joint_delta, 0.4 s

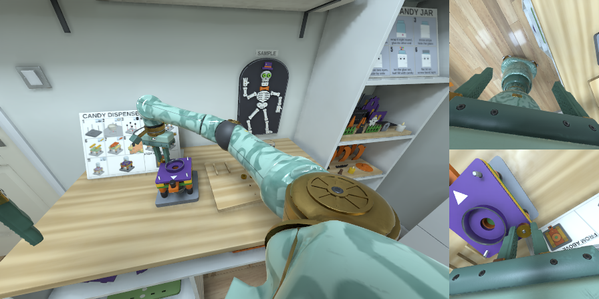R joints 93 43 -68 62 122 -127 -46, 613 -383 122, 0 0 -100, 95 31 0, 24. L joints 140 15 -100 98 161 -105 111, 412 18 285, 0 0 -100, 0 -100 0, 110. Torso joints 263. Base. Head -60 32. Camera 143 -77 480, 43 -73 -53, -86 -51 0

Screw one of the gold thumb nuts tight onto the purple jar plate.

R518505463500510524709491 L500499500499500500500500 B500500500
